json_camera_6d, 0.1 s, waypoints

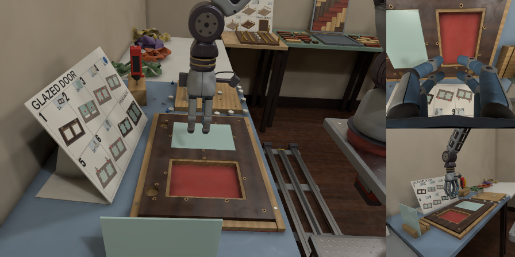R 13 -11 726, -6 87 50, 1 50 -87, 25, tips 18 -21 147, 18 20 146, -18 19 147, -18 -21 146. Base. Camera 1356, 5 -85 -53
{"arm": {"position": [0.013, -0.011, 0.726], "rotation": [0.998, 0.044, 0.034, 0.007, 0.498, -0.867], "gripper": 0.025, "thumb": [0.018, -0.021, 0.147], "index": [0.018, 0.020, 0.146], "middle": [-0.018, 0.019, 0.147], "ring": [-0.018, -0.021, 0.146]}, "base": [0.000, 0.000, 0.000]}

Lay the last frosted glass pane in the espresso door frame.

{"arm": {"position": [0.010, -0.002, 0.695], "rotation": [0.999, 0.042, 0.034, 0.010, 0.475, -0.880], "gripper": 0.024, "thumb": [0.018, -0.018, 0.146], "index": [0.018, 0.017, 0.146], "middle": [-0.018, 0.016, 0.145], "ring": [-0.018, -0.017, 0.146]}, "base": [0.000, 0.000, 0.000]}
